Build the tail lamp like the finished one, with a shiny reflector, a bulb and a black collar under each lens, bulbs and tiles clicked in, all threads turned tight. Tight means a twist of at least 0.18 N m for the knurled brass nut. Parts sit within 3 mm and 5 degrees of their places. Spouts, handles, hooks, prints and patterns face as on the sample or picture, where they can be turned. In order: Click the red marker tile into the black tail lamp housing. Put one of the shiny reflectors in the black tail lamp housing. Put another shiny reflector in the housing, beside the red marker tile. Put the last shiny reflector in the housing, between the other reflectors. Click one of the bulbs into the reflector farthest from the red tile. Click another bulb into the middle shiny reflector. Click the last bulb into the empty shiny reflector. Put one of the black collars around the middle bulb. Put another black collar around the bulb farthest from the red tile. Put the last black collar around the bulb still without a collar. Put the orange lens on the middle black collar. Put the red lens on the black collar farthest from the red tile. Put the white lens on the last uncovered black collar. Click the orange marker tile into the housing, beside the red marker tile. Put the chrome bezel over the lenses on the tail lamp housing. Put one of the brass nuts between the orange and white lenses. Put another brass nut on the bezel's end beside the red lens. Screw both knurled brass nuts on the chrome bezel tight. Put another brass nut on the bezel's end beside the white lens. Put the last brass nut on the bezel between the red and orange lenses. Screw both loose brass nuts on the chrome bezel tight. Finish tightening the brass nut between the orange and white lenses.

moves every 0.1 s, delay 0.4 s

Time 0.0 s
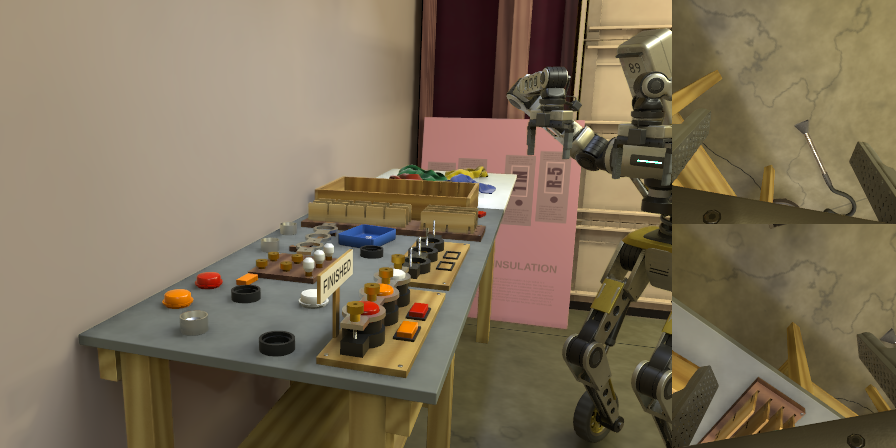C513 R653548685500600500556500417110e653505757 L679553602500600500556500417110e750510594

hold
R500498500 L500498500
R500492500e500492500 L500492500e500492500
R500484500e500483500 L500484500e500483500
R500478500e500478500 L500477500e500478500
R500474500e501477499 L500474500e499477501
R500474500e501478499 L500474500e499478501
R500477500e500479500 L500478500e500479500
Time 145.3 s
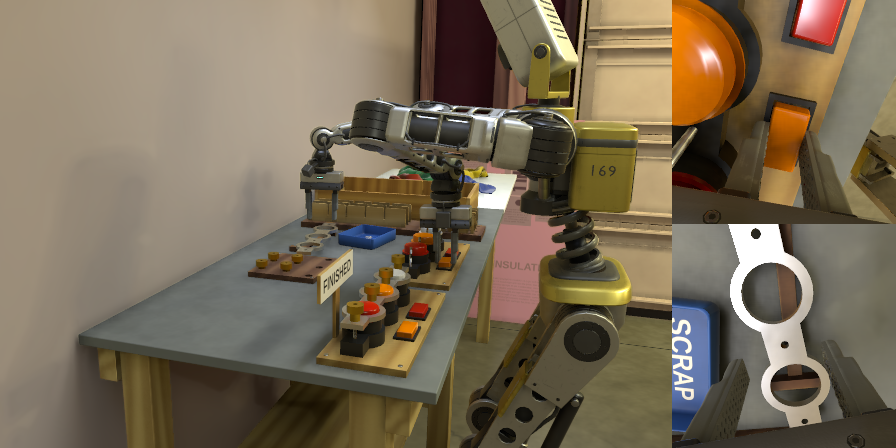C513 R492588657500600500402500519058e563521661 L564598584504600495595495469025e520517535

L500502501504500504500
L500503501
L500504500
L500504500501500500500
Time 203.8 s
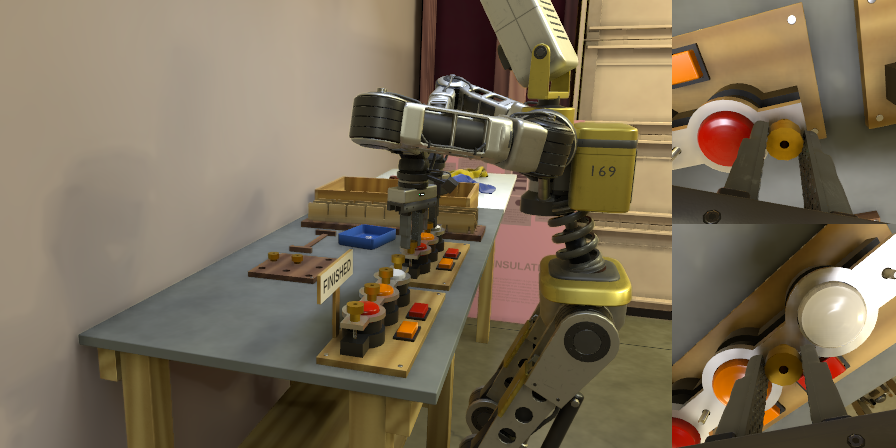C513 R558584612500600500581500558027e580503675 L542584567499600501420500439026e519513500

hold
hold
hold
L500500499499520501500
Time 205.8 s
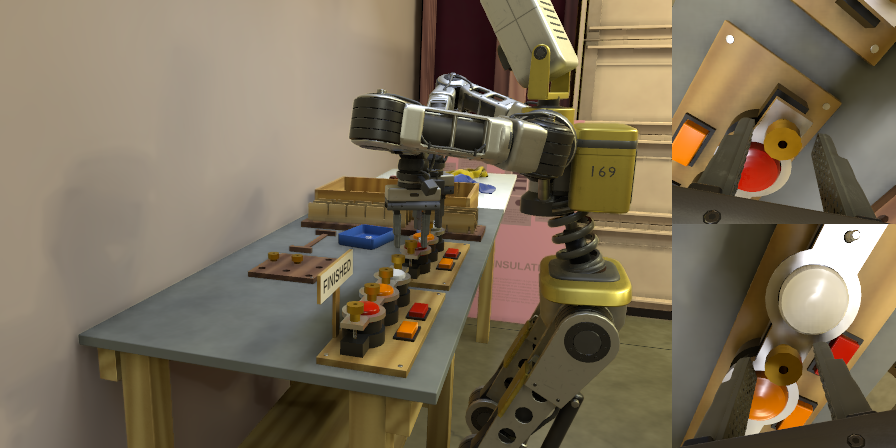C513 R558584611500600500593500537046e580503675 L542583566500600501400500494047e519513499

R479487542 L487466503499495500500
R476493550 L482476504498491500500e504484502
R475497553 L483487504497486500500e502489505
R475498552 L487494503496482499500
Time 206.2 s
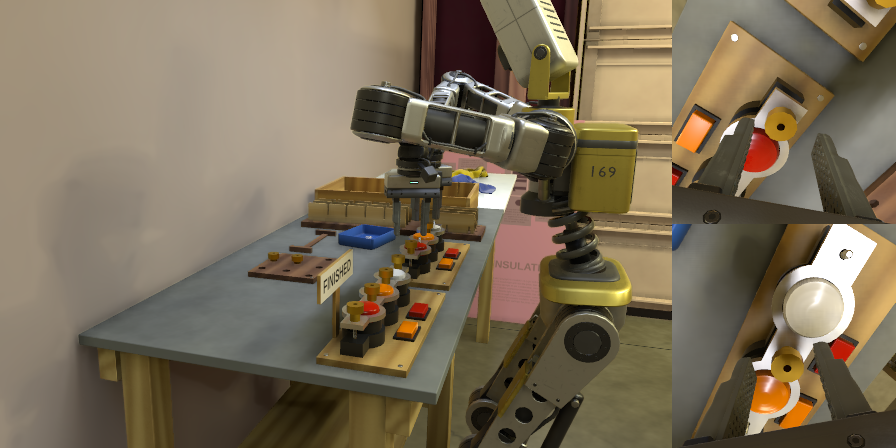C513 R553576620500600500593500537046e586501679 L540571567499600501400499493050e520508498

R476498549e513505507 L489498502496480499500
R478498544 L488499502497480499500
R484499532 L488500502497480499500
R491500520 L488502502497481498500
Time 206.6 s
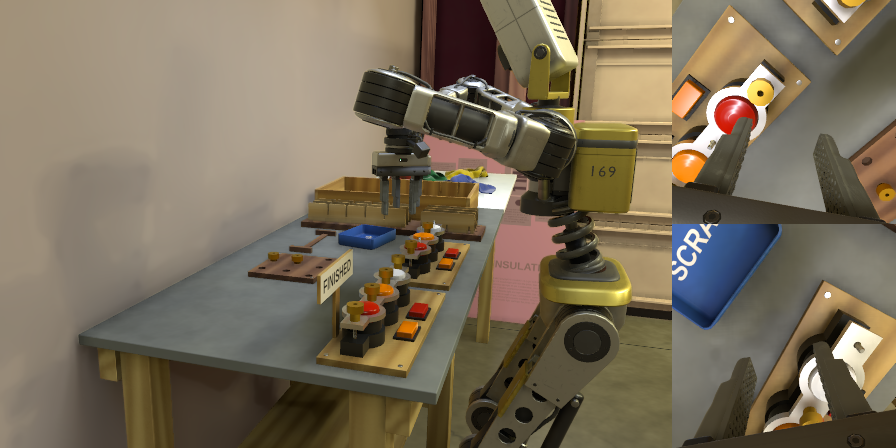C513 R543575642500600499593500536046e597505686 L533565568501600496404500471050e521504499

R496500509 L487503503497481498500
R498500503 L486503503497480498500
L485504504497480498500
L484506504498481498500
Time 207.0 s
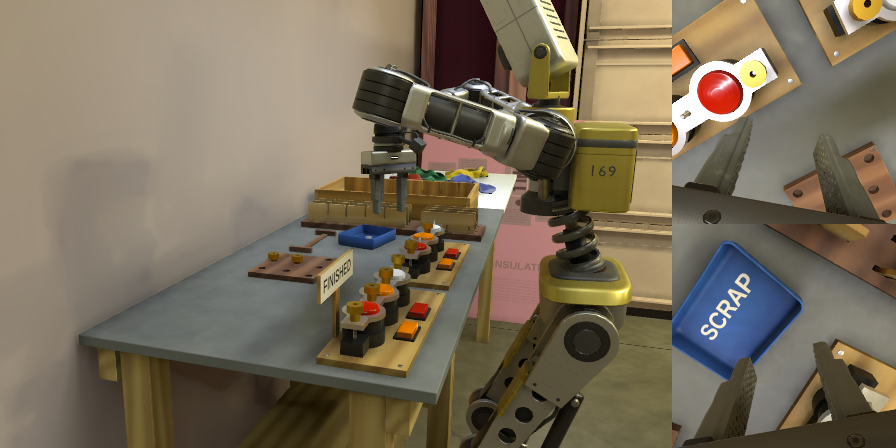C513 R537574654500600500593500536046e600507688 L528566569505600492417500445050e521503502

L484507504498481498500e499502506
L484506504498480497500e499502506
L483506505498480497500e498504507
L483507505499481497500e498505506
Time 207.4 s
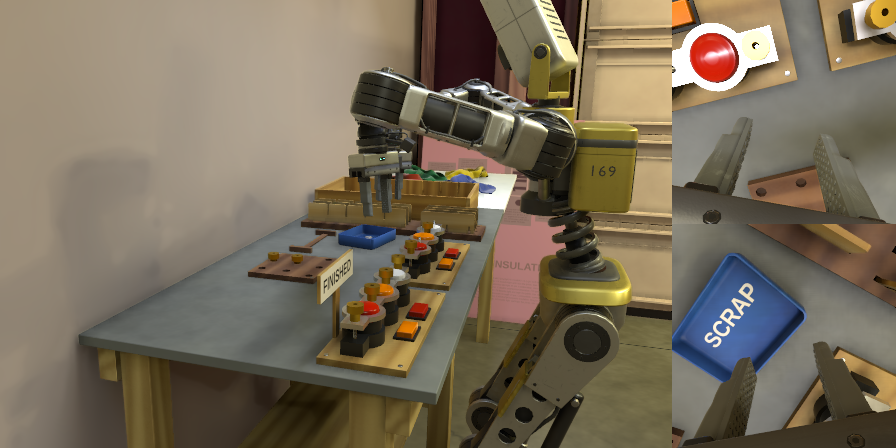C513 R537574654500600500593500537046e600507688 L522568571511599491436500423050e520505504

L484507505499481497500
L484506505499481497500
L484506506499480497500
L484506506500480497500
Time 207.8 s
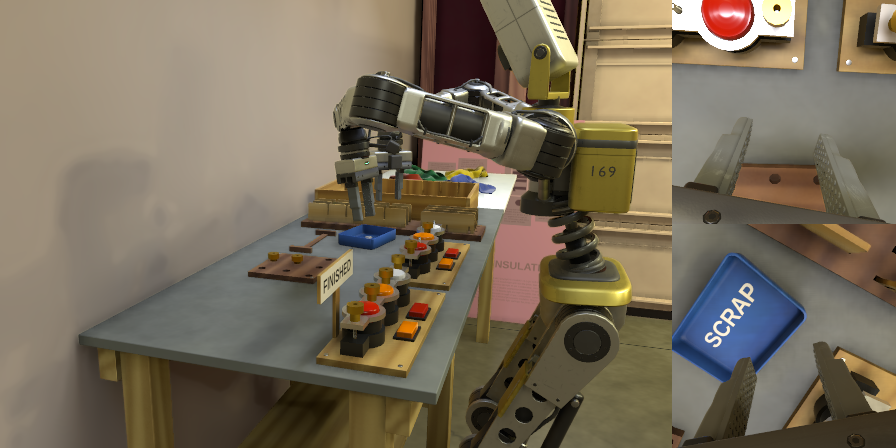C513 R537574654500600500593500537046e600507688 L515570573518598492461500408050e519506507

L483507506500481497500
L483507505500481497500
L483506506500480496500
L483506506500480496500
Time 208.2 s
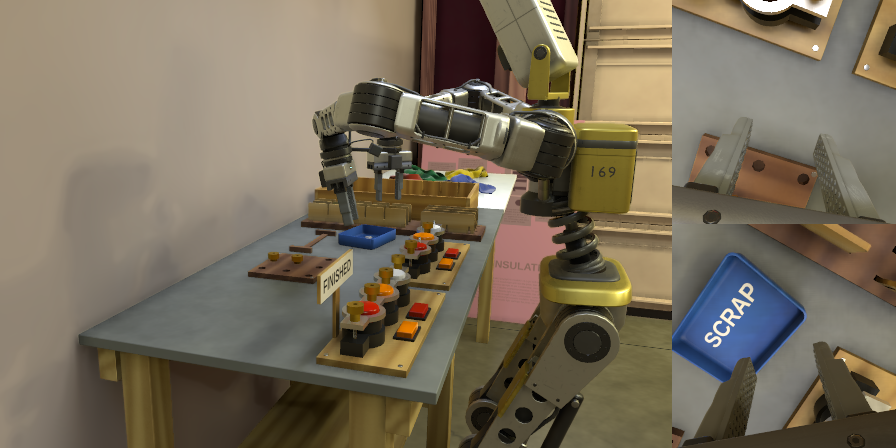C513 R537574654500600500593500537046e600507688 L509573575524597497486500401050e518509509

L483506506501481497500
L483507506501481497500
L483506506501480497500
L483506507501480497500
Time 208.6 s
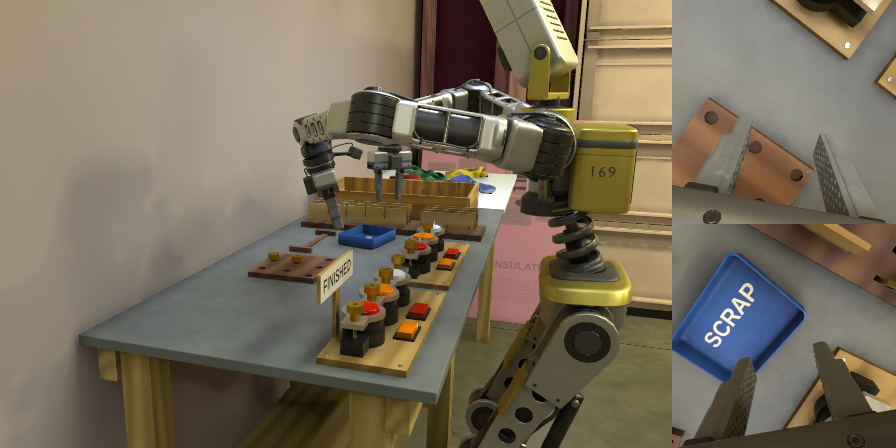C513 R537574654500600500593500537046e600507688 L501575578529595504515500401050e517513511

L482506507502481497500
L482507507502481498500e500503503
L482507506502480498500
L482506506502480498500
